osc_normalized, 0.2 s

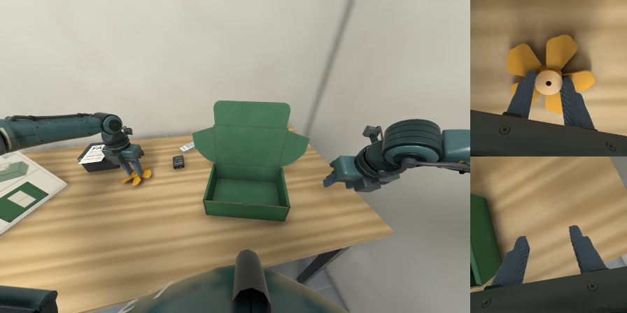R 418 -262 133, 38 -1 -92, -2 -100 0, 50. L 514 424 34, 0 0 -100, -2 -100 0, 31. Base. Head 4 40. Camera 114 6 473, 76 5 -65, 7 -100 0

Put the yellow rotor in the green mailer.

[-0.004, 0.001, -0.002, 0.000, 0.000, 0.000, 0.09, -0.007, -0.020, 0.260, 0.000, 0.000, 0.000, 1.00, 0.000, 0.000, 0.000, 0.000, 0.000]
